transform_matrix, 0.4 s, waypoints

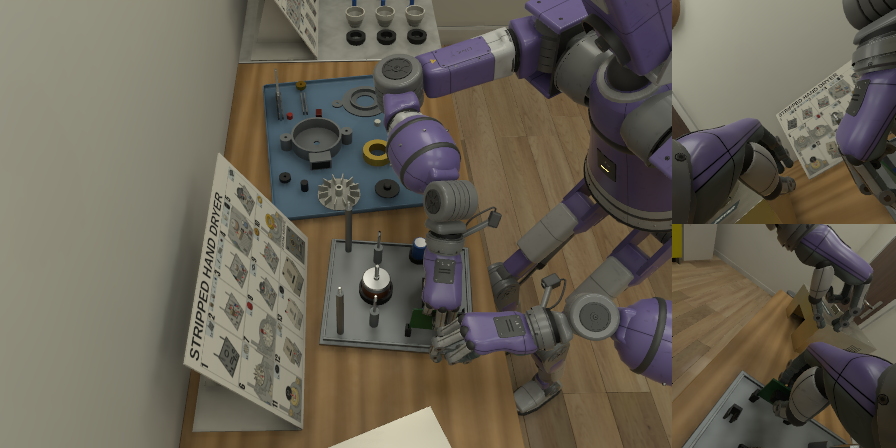R 479 100 86, 0 -6 -100, 53 85 -5, 11, tips 15 34 123, 24 60 125, 6 60 124, -10 42 56. L 549 202 172, 54 -19 -82, -77 28 -57, 12, tips 15 -33 125, 23 -60 126, 6 -61 125, -10 -40 66. Base. Camera 882 518 1027, -27 -57 -78, -90 44 -1
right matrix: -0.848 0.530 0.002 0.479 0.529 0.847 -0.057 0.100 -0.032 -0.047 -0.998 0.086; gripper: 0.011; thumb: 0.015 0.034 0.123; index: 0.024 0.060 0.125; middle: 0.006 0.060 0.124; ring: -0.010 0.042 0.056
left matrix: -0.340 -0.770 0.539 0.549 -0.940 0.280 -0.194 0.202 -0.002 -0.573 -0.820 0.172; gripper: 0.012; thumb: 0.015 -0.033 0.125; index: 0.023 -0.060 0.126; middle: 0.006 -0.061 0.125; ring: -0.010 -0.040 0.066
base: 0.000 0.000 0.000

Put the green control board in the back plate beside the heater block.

right matrix: -0.848 0.529 -0.025 0.482 0.529 0.847 -0.041 0.098 -0.001 -0.047 -0.999 0.084; gripper: 0.000; thumb: 0.016 0.047 0.119; index: 0.023 0.053 0.123; middle: 0.005 0.054 0.122
left matrix: -0.340 -0.770 0.539 0.550 -0.940 0.280 -0.194 0.202 -0.002 -0.573 -0.820 0.172; thumb: 0.015 -0.033 0.124; index: 0.023 -0.060 0.125
